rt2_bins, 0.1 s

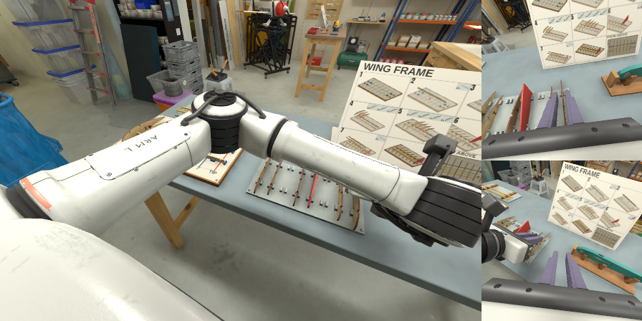R 480 -242 151, 66 33 -67, 45 -89 1, 20. L 541 -93 56, 75 5 -66, 7 -100 0, 18. Base. Head 28 43. Camera 143 39 403, 64 35 -68, 47 -88 0

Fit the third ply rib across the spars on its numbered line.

0 128 128 128 128 128 128 216 128 128 119 128 128 128 218 128 128 128 128 128
